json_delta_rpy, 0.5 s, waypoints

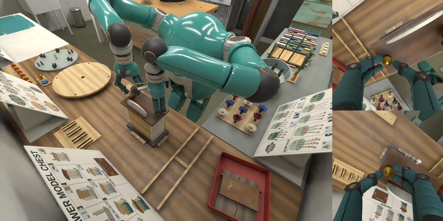R 452 -12 223, 1 0 -100, -58 82 0, 23, tips 0 -20 146, 12 20 147, -12 20 147. L 450 138 221, 1 0 -100, -53 -85 0, 21, tips 0 20 145, 12 -18 146, -12 -18 147. Base. Camera 728 418 668, -50 -42 -76, -66 75 1

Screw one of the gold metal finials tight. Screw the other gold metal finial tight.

{"right": {"position": {"x": 0.8, "y": 2.1, "z": 12.4}, "rotation": {"roll": -0.5, "pitch": 0.4, "yaw": 68.9}, "grip": 0.20, "thumb": {"thumb_x": 0.0, "thumb_y": -1.0, "thumb_z": 0.0}, "index": {"index_x": 0.0, "index_y": -0.2, "index_z": -0.1}, "middle": {"middle_x": 0.0, "middle_y": 0.2, "middle_z": -0.1}}, "left": {"position": {"x": 2.1, "y": 0.2, "z": 12.5}, "rotation": {"roll": -0.2, "pitch": 0.3, "yaw": 69.0}, "grip": 0.19, "thumb": {"thumb_x": 0.0, "thumb_y": 1.6, "thumb_z": 0.0}, "index": {"index_x": 0.0, "index_y": -1.6, "index_z": 0.0}, "middle": {"middle_x": 0.0, "middle_y": -2.0, "middle_z": 0.0}}}
